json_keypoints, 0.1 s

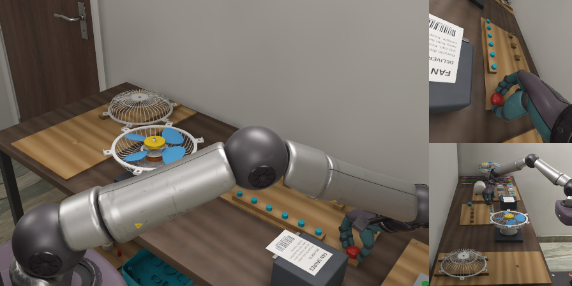R 593 -314 25, 0 0 -100, 49 87 0, 30, tips 15 24 125, 24 68 125, 6 70 125, -10 40 66, -21 39 59. Base. Camera -205 -542 751, 67 53 -52, 64 -77 3
{"arm": {"points": [592.2, -314.8, 144.7, 580.3, -336.0, 24.5, 604.8, -292.8, 24.8], "thumb": [15.2, 24.4, 124.5], "index": [23.7, 68.5, 125.4], "middle": [6.3, 69.5, 125.3], "ring": [-9.8, 40.2, 66.4], "little": [-21.0, 38.6, 59.2]}, "base": [0.0, 0.0, 0.000]}

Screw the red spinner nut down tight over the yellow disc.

{"arm": {"points": [592.2, -314.8, 144.6, 582.3, -332.4, 24.5, 602.8, -296.4, 24.7], "thumb": [15.2, 28.4, 124.5], "index": [23.7, 63.5, 125.3], "middle": [6.3, 64.5, 125.3], "ring": [-9.9, 41.0, 65.9], "little": [-21.1, 38.8, 58.8]}, "base": [0.1, 0.2, 0.000]}
